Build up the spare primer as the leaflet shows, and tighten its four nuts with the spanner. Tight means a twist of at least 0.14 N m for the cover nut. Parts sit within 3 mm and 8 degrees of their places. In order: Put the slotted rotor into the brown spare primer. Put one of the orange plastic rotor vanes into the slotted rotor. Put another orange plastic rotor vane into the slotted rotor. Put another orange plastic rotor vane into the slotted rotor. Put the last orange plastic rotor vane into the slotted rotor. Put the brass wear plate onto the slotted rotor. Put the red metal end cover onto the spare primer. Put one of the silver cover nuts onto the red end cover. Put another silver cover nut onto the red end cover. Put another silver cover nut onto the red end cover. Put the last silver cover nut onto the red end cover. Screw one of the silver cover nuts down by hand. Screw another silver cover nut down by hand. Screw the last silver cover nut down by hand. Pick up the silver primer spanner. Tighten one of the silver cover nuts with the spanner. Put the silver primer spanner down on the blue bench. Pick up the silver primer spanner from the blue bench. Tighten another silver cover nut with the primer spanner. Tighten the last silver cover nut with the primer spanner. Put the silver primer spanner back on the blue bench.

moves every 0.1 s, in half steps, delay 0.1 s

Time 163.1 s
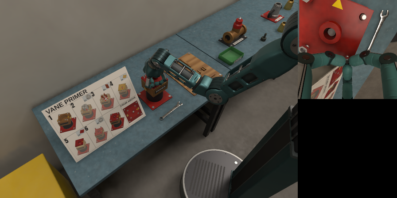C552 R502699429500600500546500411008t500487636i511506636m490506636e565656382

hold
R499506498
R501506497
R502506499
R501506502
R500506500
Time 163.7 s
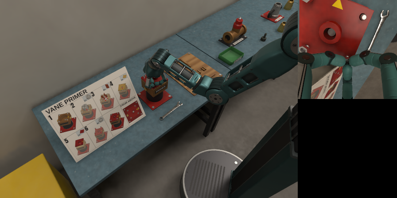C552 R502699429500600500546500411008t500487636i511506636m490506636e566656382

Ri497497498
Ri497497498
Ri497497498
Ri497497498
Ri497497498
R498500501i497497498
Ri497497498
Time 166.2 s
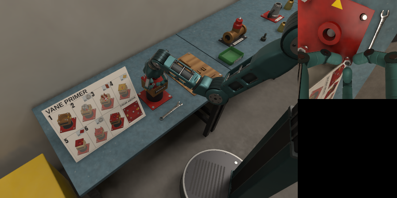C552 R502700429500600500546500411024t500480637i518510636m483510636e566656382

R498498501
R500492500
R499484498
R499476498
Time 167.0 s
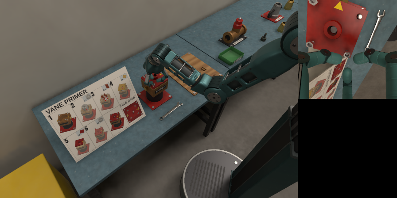C552 R503689430500600500540500408024t500480637i518510636m482510636e564655383

R556482526500530500500
R576496534499534498500
R585502539499538498500
R587506540500538500500
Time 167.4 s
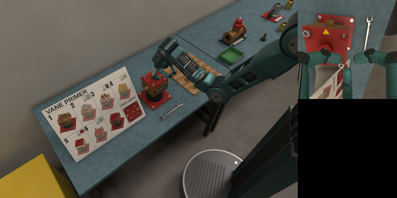C552 R517688437500600500518500402024t500480637i518510636m482510636e569657385

R585510541500538500500
R585510539499538498500
R585508539501538497500
R584514537501538497500
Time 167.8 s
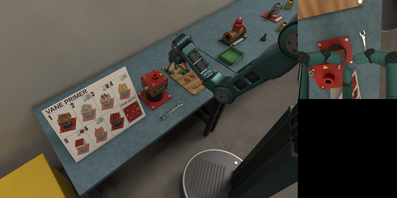C552 R536690445500600500490500401024t500480637i518510636m482510636e577659386

R584520537502538499500
R581528536500538500500
R577538536500538500500
R567552533499538498500
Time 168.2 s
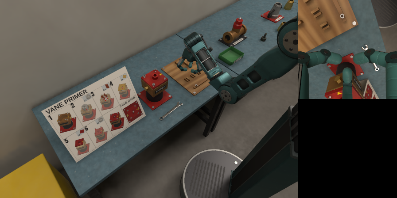C552 R553696453499600500462500408024t500480637i518510636m482510636e583661386

R559566527501538497500
R546576521502538499500
R536582517502536499500
R526582512502536499500
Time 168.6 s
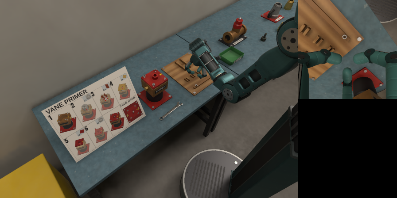C552 R564712458500600500437500422024t500480637i518510636m482510636e585661388

R515578505502534499500
R507566502500526500500
R501548502500516500500
R500528500500508500500
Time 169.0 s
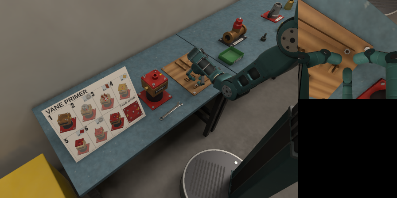C552 R566727459500600500423500436024t500480637i518510636m482510636e584660391

R500512500
hold
hold
R500500500t500502500
R497514499t500506500i496498500m504498500
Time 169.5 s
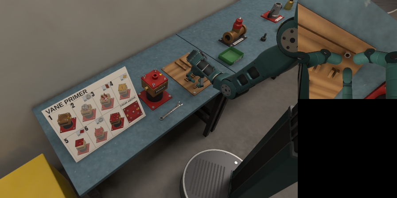C552 R566728459500600500423500437024t500480637i518510636m482510636e584659391

R497528499
R498532501t500505500i496498500m504497500
R500528500t500504500i496498500m504497500
R499516498t500504500i496498500m504497500
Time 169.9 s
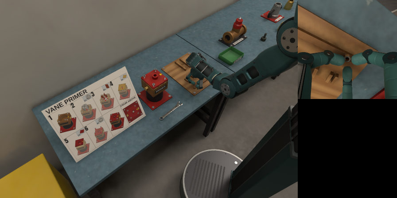C552 R566734459500600500423500437013t500487637i514508636m487508637e583659393

Rt500504500i496498500m504497500
Rt500500499i499500500m501500500
Rt500501498i497498497m503498497
Rt500502497i496498496m504498496
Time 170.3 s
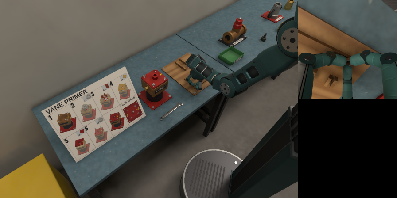C552 R566735459500600500423500437010t500488636i512507637m489507637e583659392

hold
Rt500503499i496498498m504498498
R500498500
R500480500500496500500
R498458501500492500500
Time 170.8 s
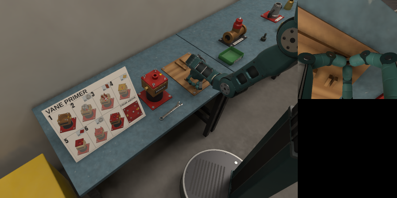C552 R566734459500600500423500436008t500489636i512507636m489506636e583659392

R495434498500482500500
R488416496500472500500
R478408491500466500500
R465406487500464500500
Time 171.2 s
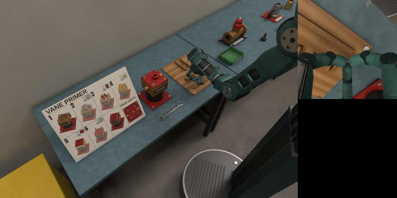C552 R564719458500600500434500425008t500489636i512507636m489506636e585661387

R451414484499464498500
R440422482499464498500
R428434478498464501500
R419444472498464501500
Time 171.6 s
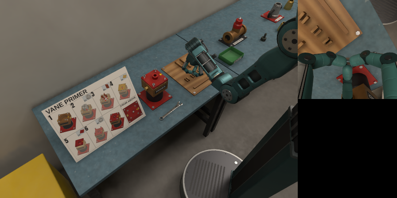C552 R553701455501600500456501410008t500489636i512507636m489506636e581660387

R412456470498464501500
R409466467500466500500
R407472468500466500500
R407480468498464501500
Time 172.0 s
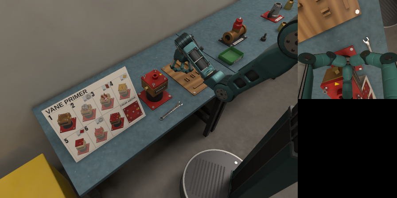C552 R534692448501600500481501402008t500489636i512507636m489506636e573658388

R417500471499466503500
R432520476499470503500
R461532487501478502500
R486532497501488502500
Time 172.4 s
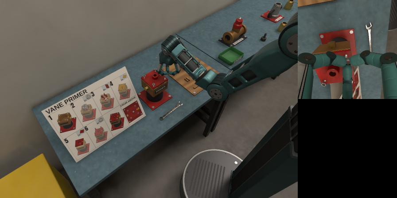C552 R517693442501600500506500400008t500489636i512507636m489506636e568656387

R499520498
R502506499
R502500499500500500500
R500500500
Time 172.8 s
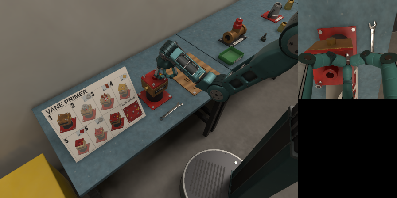C552 R517697442500600500509500400008t500489636i512507636m489506636e569657386

hold
R499504503
R499508503
R501510502
R500510500
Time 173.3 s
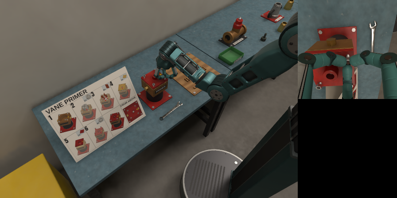C552 R516698442500600500509500400008t500489636i512507636m489506636e569657386

hold
R498502501
R497504499
hold
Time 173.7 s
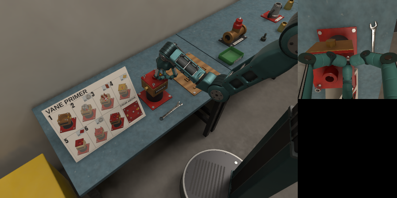C552 R517699442500600500509500400008t500489636i512507636m489506636e569657386

R499504498
R501504497
R502504499
R501506502
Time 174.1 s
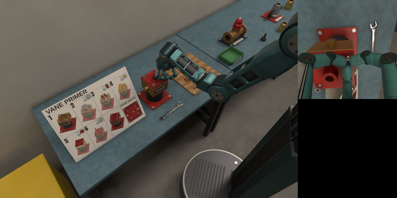C552 R517699442500600500509500400008t500489636i512507636m489506636e569657386

R500506500
hold
hold
R499502503
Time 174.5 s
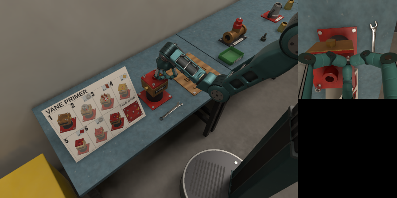C552 R517699442500600500509500400008t500489636i512507636m489506636e569657386

hold
Rt500502499i496496497
hold
Rt500501499i498498498m502498498
R500504500t500501500i499500500m501500500
R500506500t500499500i501500500m499500500
Rt500498500i502501500m498501500
Rt500497500i502501500m497501500
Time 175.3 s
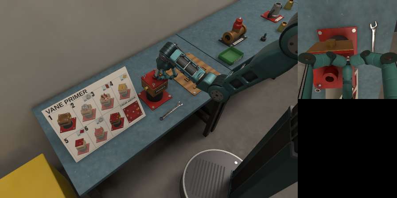C552 R517699442500600500509500400008t500489636i512507636m489506636e569657386

Rt500497500i503502500m497502500
hold
Rt500498500
Ri499500500
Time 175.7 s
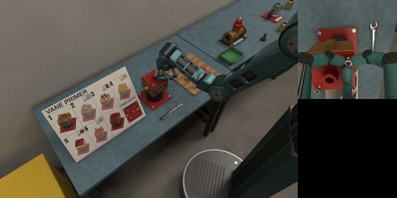C552 R517699442500600500509500400016t500485636i515509636m486508636e569657386

R499498498t500498501
R499494498i499499501
R500486500
R500478500
R500472500
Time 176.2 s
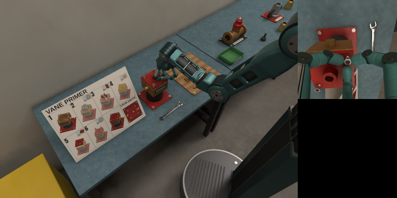C552 R517697442500600500509500400016t500484637i514508637m486508636e569657386

R500468500
R500462500
R498466501
R498482501
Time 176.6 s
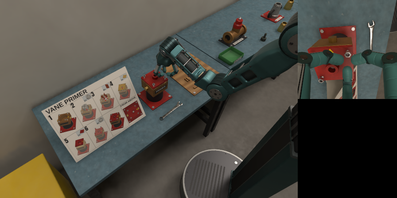C552 R517690442500600500509500400016t500484637i514508637m486508636e567656388

R500496500
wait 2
Rt500496500i504502500m496502501
Rt500490500i509505500m491505501
Rt500485501i513508499m487508500
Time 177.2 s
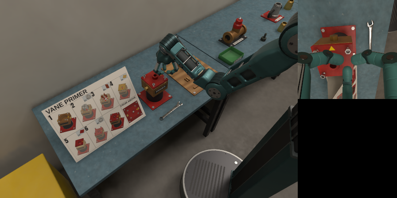C552 R516689442500600500509500400023t500480637i517510637m483510637e567655388

Rt500484505i515509507m485509507
Rt500484513i513507512m487507512
Rt500484513i513508513m487508513
Rt500484510i517510510m483510510
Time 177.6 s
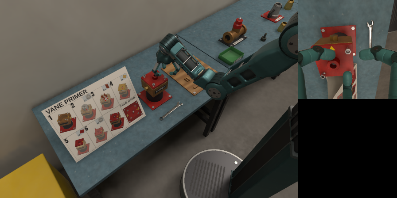C552 R516689442500600500509500400059t500462646i532519645m468519645e567655388

Rt500482504i518510505m482510505
Rt500482501i518510502m482510502
Rt500481500i517510500m483510500
R508498504t500480500i516510500m484510500
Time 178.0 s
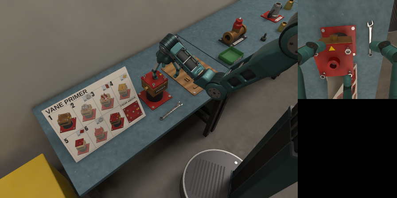C552 R516689442500600500509500400104t500440653i552530653m448530653e567655388

R524496513500498500500t500480500i516509500m484509500
R545492524500496500500t500488501i513507500m487507500
R567488537500494500500t500494501
R580492545500494500500t500495500
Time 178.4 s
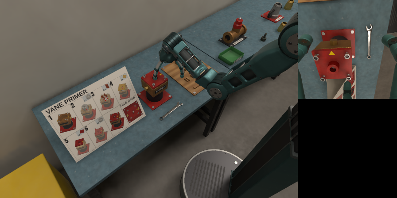C552 R523688446500600500511500401148t500419653i572541653m428541653e571657389

R582506544500494500500t500496499
R566518533500494500500t500498499
R534530517500496500500
R509530507500498500500t500501500
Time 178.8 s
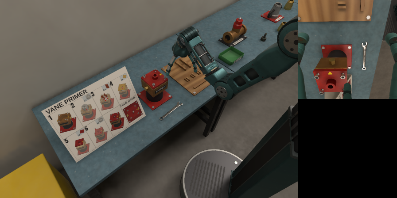C552 R539689454500600500515500401148t500415653i573542653m427542653e579659389

R500518500
hold
hold
hold
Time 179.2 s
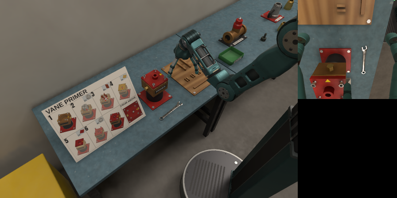C552 R539693454500600500516500401148t500416653i573542653m427542653e579659389

R500510500
R500520500
R499520498
R497516499
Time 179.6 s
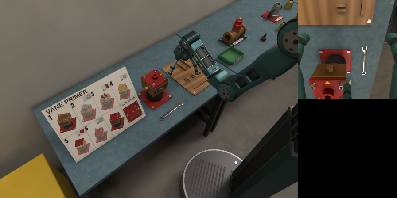C552 R539695454500600500516500401148t500416653i573542653m427542653e580660388

R484510491
R471502485
R467498491
R468500501
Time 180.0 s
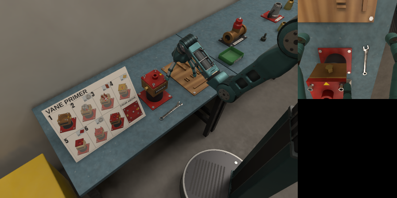C552 R535697452500600500516500401148t500416653i573542653m428541653e578659388

R471500513
R479500525m498501499
R494500530
R509500531
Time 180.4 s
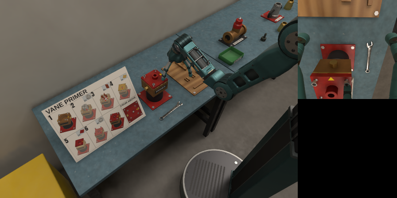C552 R530697455500600500517500401148t500416653i573542653m424544651e575657391

R526500525
R539498513m504498501
R538498486
R527500462
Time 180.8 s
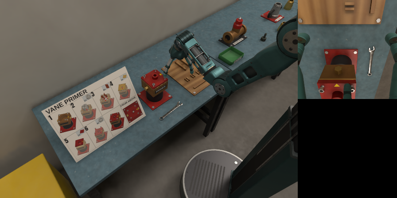C552 R536697459500600500516500401148t500416653i573542653m427542652e578658391

R500502460m499500500
R475500473
R465500492
R469500503
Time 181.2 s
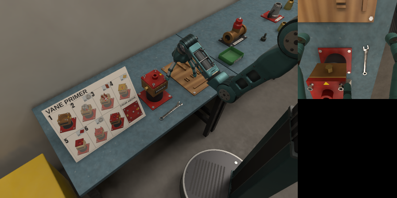C552 R535697452500600500516500401148t500416653i573542653m427542652e578659388

R475500513
R483500523
R496500529m502499501
R510500528
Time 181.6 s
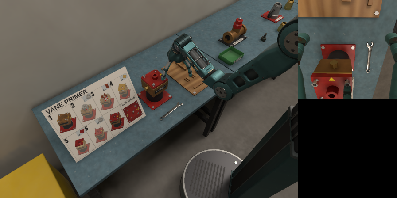C552 R530697455500600500516500401148t500416653i573542653m424544651e575657391

R525500523m504498502
R537500514m505497503
R538500488m504498502
R529500462
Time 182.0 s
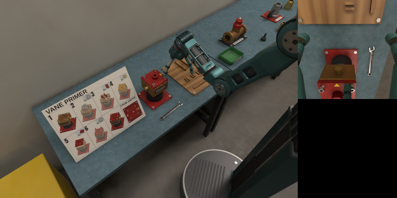C552 R536697459500600500516500401148t500416653i573542653m427542653e578658391

R500500460m500500499
R475500473m499501499
R467500491
R469500503
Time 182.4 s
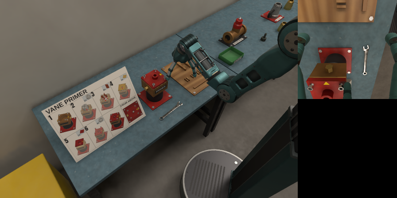C552 R535697452500600500516500401148t500416653i573542653m428541653e578659387

R475500513
R481500524m499501500
R496500529
R509500531m503498502
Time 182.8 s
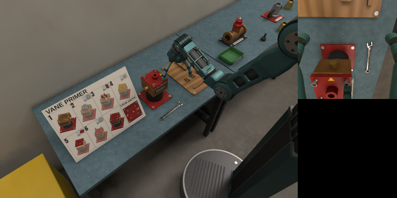C552 R530697455500600500516500401148t500416653i573542653m424544651e575657391

R524500525
R537500514m506497502
R539500486m505497502
R527498462m503498501
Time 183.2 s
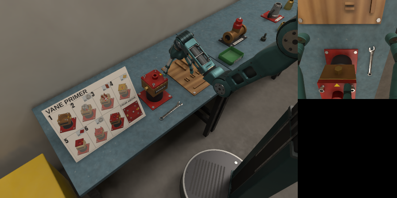C552 R536697459500600500516500401148t500416653i573542653m428542653e578658391

R501500461m499500500
R475500473m498501499
R464500490
R467500504
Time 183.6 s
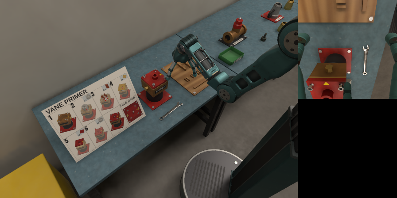C552 R535697452500600500516500401148t500416653i573542653m428542653e578659387

R478500515
R486500524
R498500529
R508500529
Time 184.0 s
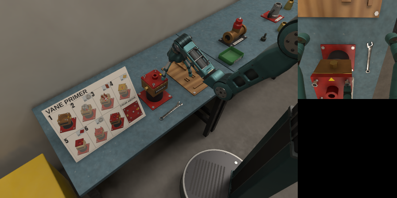C552 R530697456500600500516500401148t500416653i573542653m424544651e575657391

R523500523m504498502
R537500514m505497503
R540500487m505497502
R529498464m502499501
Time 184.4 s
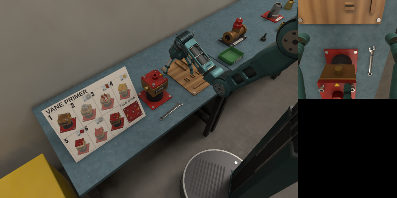C552 R536697459500600500516500401148t500416653i573542653m427542653e578658391

R501500461m499500500
R475502473m498501499
R464502490
R467500504
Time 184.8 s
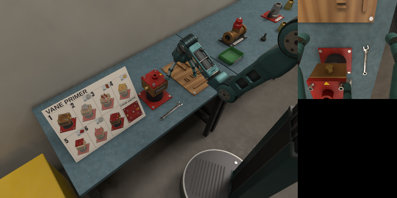C552 R535697452500600500516500401148t500416653i573542653m428542653e578659387

R476498515
R485498523
R497500527
R508502529
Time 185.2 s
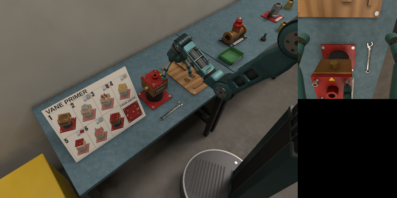C552 R530697455500600500516500401148t500416653i573542653m424544651e575657391

R524500525m504498502
R537500514m505497503
R540500487
R530498466m501499501
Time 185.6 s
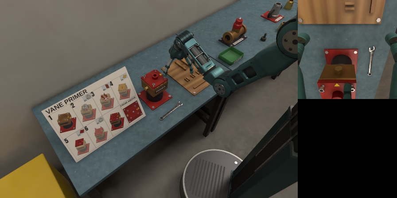C552 R536697459500600500516500401148t500416653i573542653m427542653e578658391

R516500468m499500499
hold
hold
hold
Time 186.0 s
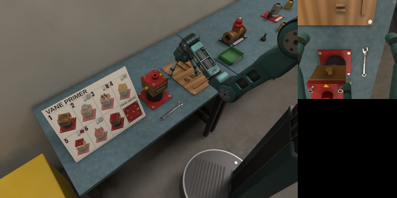C552 R539697454500600500516500401148t500416653i573542653m428542653e580660387

hold
hold
R486498490
R470498483
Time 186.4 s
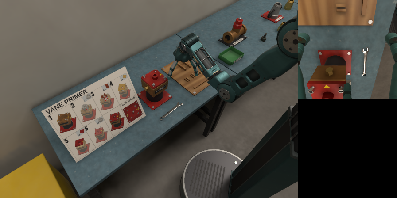C552 R539697454500600500516500401148t500416653i573542653m427542652e580660387

R464500490
R468500501
R475500513
R483500523
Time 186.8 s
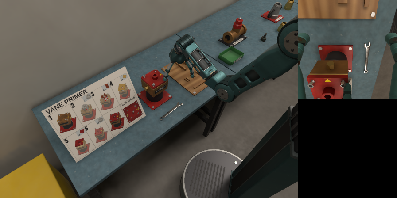C552 R532697452500600500517500401148t500416653i573542653m426543652e576658389

R496500529m501499501
R510500528
R525500523m503498502
R537500514m505497503
